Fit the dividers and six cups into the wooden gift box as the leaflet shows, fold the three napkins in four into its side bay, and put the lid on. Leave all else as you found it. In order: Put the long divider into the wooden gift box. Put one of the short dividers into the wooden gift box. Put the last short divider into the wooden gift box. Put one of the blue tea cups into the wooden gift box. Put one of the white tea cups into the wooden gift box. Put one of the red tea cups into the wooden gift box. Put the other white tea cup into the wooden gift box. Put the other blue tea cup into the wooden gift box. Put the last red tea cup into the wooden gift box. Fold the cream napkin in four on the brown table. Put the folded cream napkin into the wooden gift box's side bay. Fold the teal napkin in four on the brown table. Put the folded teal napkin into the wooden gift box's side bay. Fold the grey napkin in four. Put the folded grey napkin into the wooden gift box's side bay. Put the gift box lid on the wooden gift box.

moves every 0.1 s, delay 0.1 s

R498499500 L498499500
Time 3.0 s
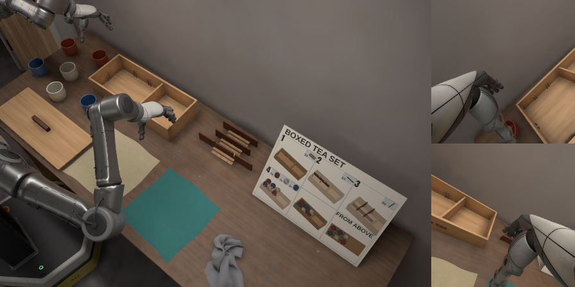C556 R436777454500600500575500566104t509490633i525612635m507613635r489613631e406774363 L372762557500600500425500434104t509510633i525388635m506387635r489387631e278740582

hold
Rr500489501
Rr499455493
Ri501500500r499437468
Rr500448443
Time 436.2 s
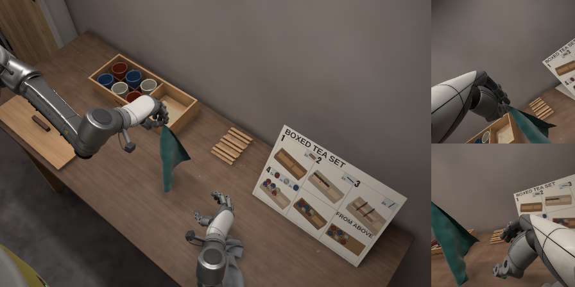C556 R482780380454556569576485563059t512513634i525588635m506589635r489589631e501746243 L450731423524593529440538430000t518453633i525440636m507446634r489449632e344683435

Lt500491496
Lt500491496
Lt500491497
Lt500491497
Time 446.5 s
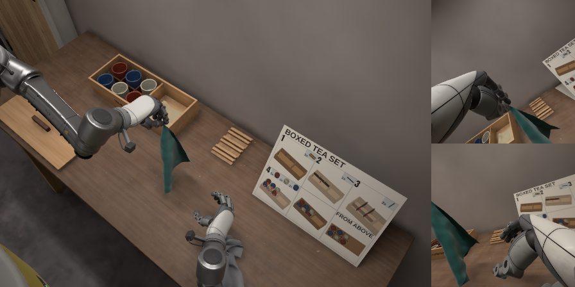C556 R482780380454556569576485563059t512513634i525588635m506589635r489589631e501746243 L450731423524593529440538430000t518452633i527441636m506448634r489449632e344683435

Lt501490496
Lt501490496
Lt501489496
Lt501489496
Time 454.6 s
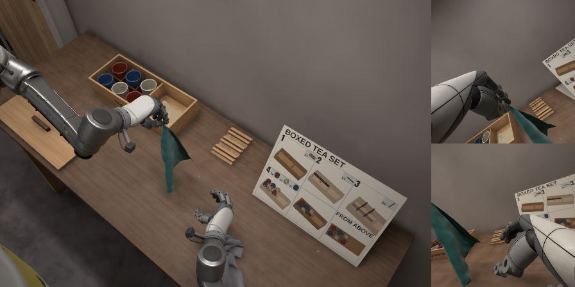C556 R482780384453556569576487563053t513517634i525585635m506586635r489584631e502746247 L450731423524593529440538430000t518452633i527441636m506449634r489449632e344683435

R496498523499500501500m500499500 Lt501490496
R495497525499499501500t500506500i500495500m500497500 Lt501490496
R495496525498499500500t500501500i500499500m500498500 Lt501490496
R495497525498500501500m500499500 Lt501490496
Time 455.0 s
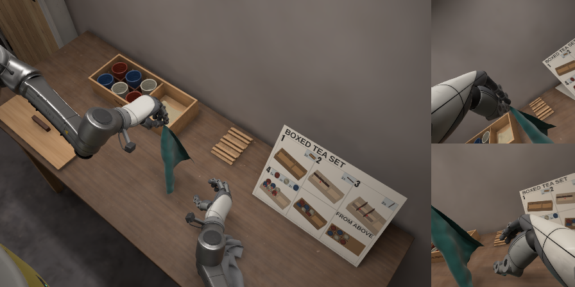C556 R480779394451556567576489564046t514521634i525582635m506584635r489584631e504745259 L450731423524593529440538430000t518452633i527441636m506449634r489449632e345683435

R495497525 Lt501489496
R495496525499500501500 Lt501489496
R496497525498500501500t500499500 Lt501490496
R495497525 Lt501490496
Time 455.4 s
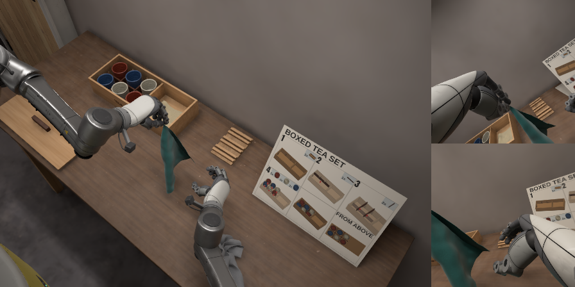C556 R479778405450556566576492565049t513518634i525584635m506584635r489584631e505744270 L450731423524593529440538430000t518452633i527441636m506449634r489449632e344683435

R495499524498500500500e500495529 Lt501490496
R494500523498500501500e499496529 Lt501490496
R491503522e497503527 Lt501490496
R489506520500500500500e496507524 Lt501489496
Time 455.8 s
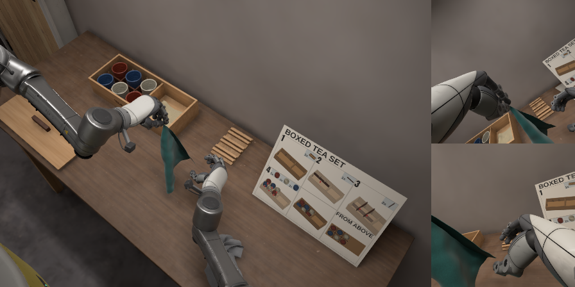C556 R476779416449557564576494565049t513518634i525584635m506584635r489584631e505743282 L450731423524593529440538430000t518452633i527441636m506449634r489449632e344683435

R488509518 Lt501489496
R487512516 Lt501490496
R487512515 Lt501490496
R488512514 Lt501490496
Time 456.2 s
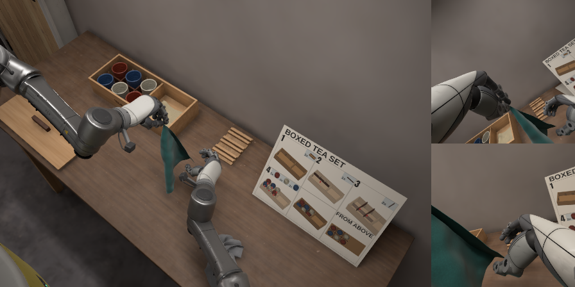C556 R471785424449557564575494565049t513518634i525584635m506584635r489584631e502749290 L450731423524593529440538430000t518452633i527441636m506449634r489449632e344683435

R490509510 Lt501490496
R492506507 Lt501489496
Lt501489496
R498500501 Lt501490496
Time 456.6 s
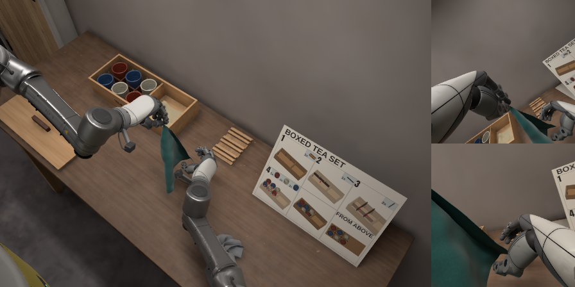C556 R468788427449557564576494565049t513518634i525584635m506584635r489584631e500753294 L450731423524593529440538430000t518452633i527441636m506449634r489449632e344683435

Lt501490496
R499499499 Lt501490496
Lt501490496
Lt501490496
Lt501489496
Lt501489496
Lt501490496
R500499499 Lt501490496
Lt501490496
Lt501490496
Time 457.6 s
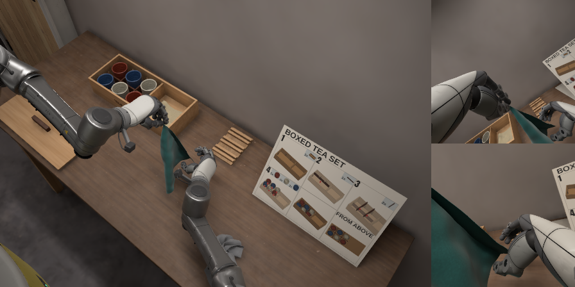C556 R469788427449557564576494565049t513518634i525584635m506584635r489584631e500753294 L450731423524593529440538430000t518452633i527441636m506449634r489449632e344683435

Lt501490496
Lt501489496
Lt501489496
Lt501490496
Lt501490496
Lt501490496
Lt501490496
Rt500503500i500497500m500498500r500497500 Lt501490496
Rt500504500i500498500m500499500 Lt501490496
Rt500501500i500499500r500499500 Lt501489496
Rt500501500i500499500r500499500 Lt501489496
Rt500505499i500496499m500498500r500497500 Lt501490496
Rt500502500i500497500r500498500 Lt501490496
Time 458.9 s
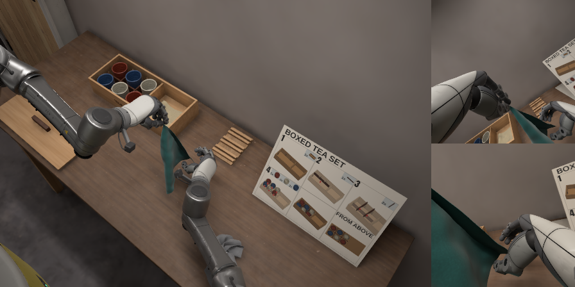C556 R469788427449557564576494565045t514521634i525581635m506583635r489582631e500753294 L450731423524593529440538430000t518452633i527441636m506449634r489449632e344683435

Ri501500500m500500501r500498500 Lt501490496
Rt500504500i500498500m500499500 Lt501490496
Rt500501500i500499500m500498500 Lt501490496
Rt500503500i500498500 Lt501490496
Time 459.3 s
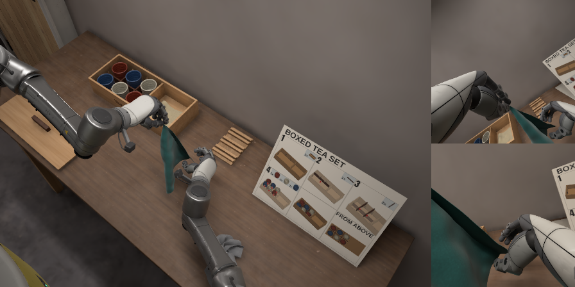C556 R469788427449557564576494565038t514525634i525578635m506580635r489579631e500753294 L450731423524593529440538430000t518452633i527441636m506449634r489449632e344683435

Rt500499500i500500501m500499500 Lt501489496
Rt500501500i500498500m500497500r500497500 Lt501489496
Rt500502500i500499500m500499500 Lt501490496
Rt500508499i500496499m500498500 Lt501490496
Rt500501500i500499500m500498500 Lt501490496
Rt500502500i500498500 Lt501490496
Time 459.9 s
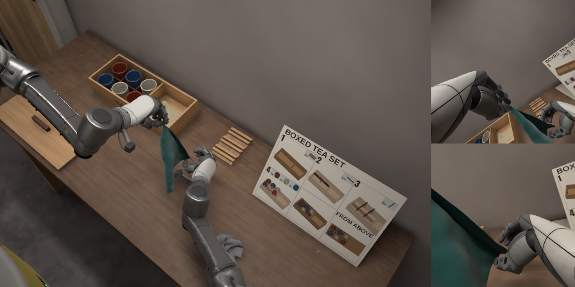C556 R469788427449557564576494565031t515529634i525575635m506576635r489576631e500753294 L450731423524593529440538430000t518452633i527441636m506449634r489449632e344683435

Rt500498500i500501500m500499500 Lt501490496
Rt500500501i500498500m500497500r500497500 Lt501490496
Rt500502500m500499500 Lt501489496
Rt500499500i500500501r499500500 Lt501489496
Rt500502500i500498500m500497500r500498500 Lt501490496
Rt500501500i500499500m500499500r500496500 Lt501490496
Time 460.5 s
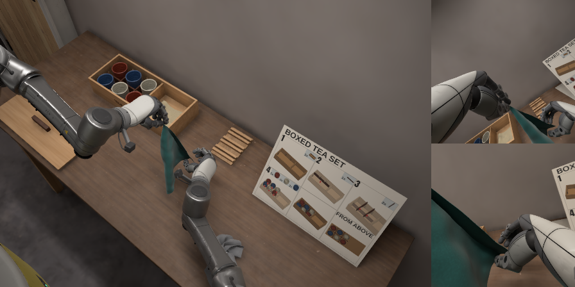C556 R469788427449557564576494565029t515529634i525574636m506575635r489574631e500753294 L450731423524593529440538430000t518452633i527441636m506449634r489449632e344683435

Rt500506499i500496499m500499500r500496500 Lt501490496
Rt500501500i500497500m500498500r500499500 Lt501490496
Rt500501500i500498500m500499500r500499500 Lt501490496
Rt500506499i499496499m500498499 Lt501490496
